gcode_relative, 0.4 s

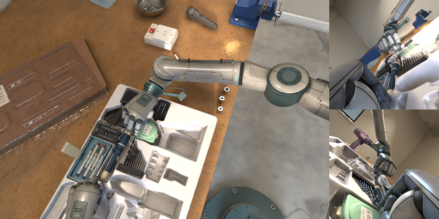R 657 15 82, 2 55 -84, 0 84 55, 0, tips 21 45 80, 18 50 119, 6 37 88, -8 32 78, -20 32 71. L 645 204 78, 21 -40 -89, -39 80 -45, 0, tips 22 -45 80, 18 -46 118, 6 -36 86, -9 -32 78, -20 -32 71. Camera 440 162 738, 25 -36 -90, -84 -54 -2

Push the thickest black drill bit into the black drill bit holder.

T1 G91 G1 X0.6 Y-0.9 Z-4.6
